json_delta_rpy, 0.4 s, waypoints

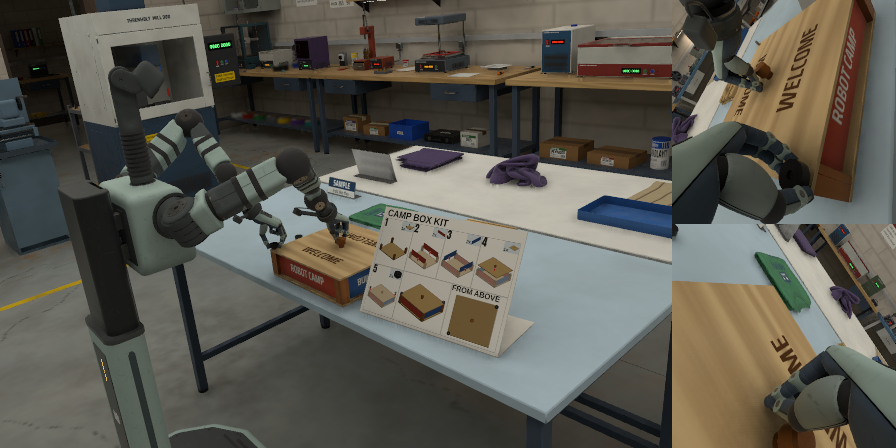R 579 -140 904, 2 2 -100, 96 26 3, 0, tips 9 40 102, 16 37 104, 2 41 103, -9 36 47. L 423 -8 908, -1 1 -100, -83 55 1, 20, tips 15 -22 104, 20 -56 105, 5 -54 104, -9 -36 47. Base. Camera -475 -1592 1613, 55 76 -34, 78 -61 -10

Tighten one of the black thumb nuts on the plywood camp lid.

{"right": {"position": {"x": -0.2, "y": -0.4, "z": -1.9}, "rotation": {"roll": 0.0, "pitch": 0.1, "yaw": 0.0}, "thumb": {"thumb_x": 6.3, "thumb_y": 16.8, "thumb_z": -8.7}, "index": {"index_x": 0.2, "index_y": -8.3, "index_z": -4.0}, "middle": {"middle_x": 2.5, "middle_y": -7.6, "middle_z": -4.9}, "ring": {"ring_x": 0.0, "ring_y": 0.0, "ring_z": 0.2}}, "left": {"position": {"x": -0.4, "y": -0.6, "z": 0.5}, "rotation": {"roll": -0.5, "pitch": 0.2, "yaw": -5.8}, "grip": 0.07, "thumb": {"thumb_x": -1.3, "thumb_y": -22.2, "thumb_z": -8.0}, "index": {"index_x": -2.2, "index_y": 13.0, "index_z": -5.0}, "middle": {"middle_x": 0.4, "middle_y": 8.7, "middle_z": -3.9}, "ring": {"ring_x": 0.4, "ring_y": 0.3, "ring_z": 0.0}}, "base": {"forward": 0.0, "left": -0.1, "turn_left": 0.0}}
